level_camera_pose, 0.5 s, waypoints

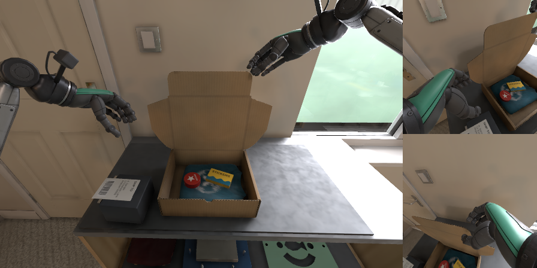R 149 114 511, -70 71 2, 3 1 100, 34, tips 15 22 125, 21 71 125, 4 71 125, -13 72 122, -28 74 109. L -218 239 416, 47 88 -5, -17 4 -98, 63, tips 15 -8 124, 21 -86 126, 4 -86 126, -12 -86 122, -27 -86 110. Base. Camera 1302, 0 55 84, 100 1 0
R537528378430571502503501600034t500500500i500500500m500500500r500500500l500500500 L446560354547588495483504402063t500500500i500500500m500500500r500500500l500500500 B500500500

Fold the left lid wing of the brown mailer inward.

R537528378430571501502500600034t500500499m500499500l501501500 L446551375565576497493502400038t500490500i500513500m500514500r500514500l500512499
